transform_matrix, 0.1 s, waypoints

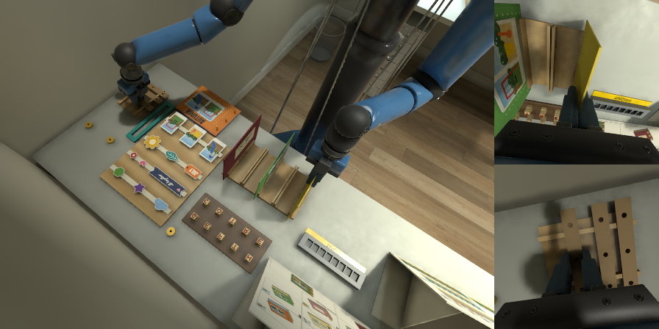R 528 -502 27, 3 -24 -97, -99 -13 0, 21. L 376 173 126, 26 7 -96, -19 98 2, 6. Base. Camera 759 201 788, -38 -26 -89, -69 72 8
right matrix: 0.129 -0.991 0.030 0.528 -0.962 -0.132 -0.241 -0.502 0.242 0.002 -0.970 0.027; gripper: 0.021
left matrix: -0.947 -0.188 0.259 0.376 -0.177 0.982 0.065 0.173 -0.266 0.016 -0.964 0.126; gripper: 0.006
base: 0.000 0.000 0.000

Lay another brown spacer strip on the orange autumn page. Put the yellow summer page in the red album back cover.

right matrix: 0.129 -0.991 0.030 0.525 -0.962 -0.132 -0.240 -0.500 0.242 0.002 -0.970 0.038; gripper: 0.000
left matrix: -0.947 -0.192 0.259 0.376 -0.181 0.981 0.066 0.172 -0.267 0.015 -0.964 0.127; gripper: 0.000
